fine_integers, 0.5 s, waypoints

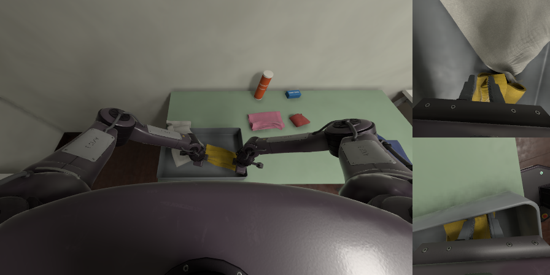R 352 -193 38, 8 -5 -100, -97 21 -9, 26. L 404 26 39, 22 -8 -97, 95 -21 23, 26. Base. Head 0 62. Camera 121 -1 851, 47 0 -88, 0 -100 0
35231,-19258,3843,-19547,24187,-1374,2625,40404,2603,3885,22853,18362,1748,2612,0,0,0,8,10822

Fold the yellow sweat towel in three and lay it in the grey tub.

32357,-18522,5689,-19952,24528,-371,2624,37674,3541,5889,23431,18873,903,2610,9,-3,1,0,10822
